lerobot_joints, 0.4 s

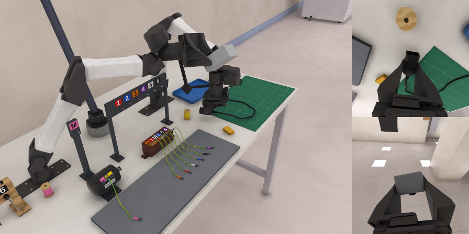R joints 63 39 58 -32 144 -36, 466 158 1170, 96 11 25, -5 96 -26, 56. L joints -11 8 114 56 91 10, 316 346 841, 3 2 -100, -37 93 1, 30. Camera 895 -519 1514, -55 62 -56, 77 63 -5
{"right_j1.pos": 62.9, "right_j2.pos": 39.2, "right_j3.pos": 58.3, "right_j4.pos": -32.2, "right_j5.pos": 143.5, "right_j6.pos": -36.2, "right_grip.pos": 75, "left_j1.pos": -11.5, "left_j2.pos": 7.8, "left_j3.pos": 114.4, "left_j4.pos": 55.8, "left_j5.pos": 90.7, "left_j6.pos": 10.4, "left_grip.pos": 40}

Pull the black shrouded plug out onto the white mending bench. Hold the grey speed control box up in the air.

{"right_j1.pos": 62.9, "right_j2.pos": 39.2, "right_j3.pos": 58.3, "right_j4.pos": -32.2, "right_j5.pos": 143.5, "right_j6.pos": -36.2, "right_grip.pos": 61, "left_j1.pos": -11.2, "left_j2.pos": 9.9, "left_j3.pos": 118.7, "left_j4.pos": 49.7, "left_j5.pos": 91.4, "left_j6.pos": 9.3, "left_grip.pos": 26}
